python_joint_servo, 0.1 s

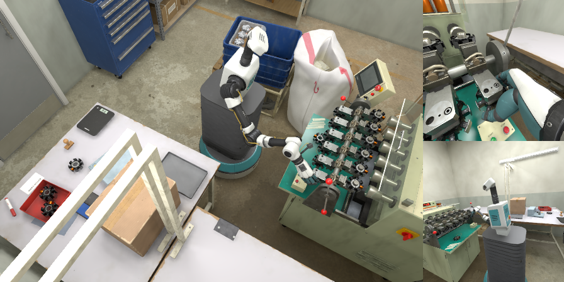R joints 47 13 90 6 -75 57, 701 -314 906, 48 40 -78, 69 -72 6, 81, tips 14 1 124, 21 96 127, 4 97 125, -13 92 121, -28 93 107. Torso joints 222. Base. Camera 601 -1257 2469, -28 44 -85, 84 54 0
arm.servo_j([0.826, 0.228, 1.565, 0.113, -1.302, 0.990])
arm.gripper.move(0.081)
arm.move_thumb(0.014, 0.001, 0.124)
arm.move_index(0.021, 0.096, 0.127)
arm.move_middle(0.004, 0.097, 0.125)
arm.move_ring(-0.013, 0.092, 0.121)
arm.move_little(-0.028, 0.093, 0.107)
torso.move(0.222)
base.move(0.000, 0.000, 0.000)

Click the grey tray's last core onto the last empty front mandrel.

arm.servo_j([0.825, 0.225, 1.562, 0.110, -1.296, 0.981])
arm.gripper.move(0.084)
arm.move_thumb(0.014, -0.002, 0.124)
arm.move_index(0.021, 0.100, 0.126)
arm.move_middle(0.004, 0.101, 0.125)
arm.move_ring(-0.013, 0.096, 0.121)
arm.move_little(-0.027, 0.094, 0.107)
